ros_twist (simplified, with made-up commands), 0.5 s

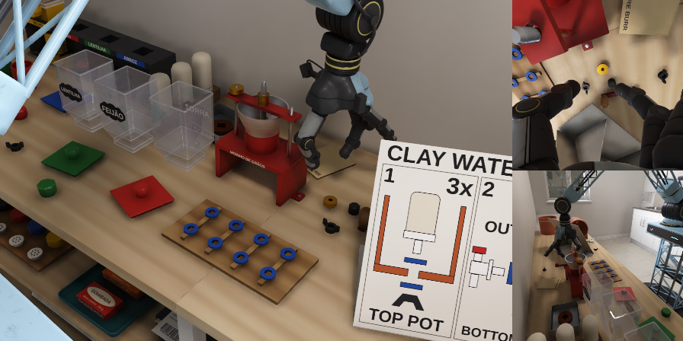R 788 -16 130, -2 0 -100, 95 -31 -2, 53, tips 0 -39 176, 30 124 157, 0 37 178, -30 125 157. Camera 22 -457 728, 62 51 -59, 64 -76 2

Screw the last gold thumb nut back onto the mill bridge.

twist: {linear: {x: 0.011, y: -0.016, z: -0.113}, angular: {x: 0.00, y: 0.00, z: 0.00}}
gripper: {position: 0.054}
thumb: {thumb_x: 0.000, thumb_y: 0.000, thumb_z: 0.000}
index: {index_x: 0.000, index_y: 0.000, index_z: 0.000}
middle: {middle_x: 0.000, middle_y: 0.000, middle_z: 0.000}
ring: {ring_x: 0.000, ring_y: 0.000, ring_z: 0.000}
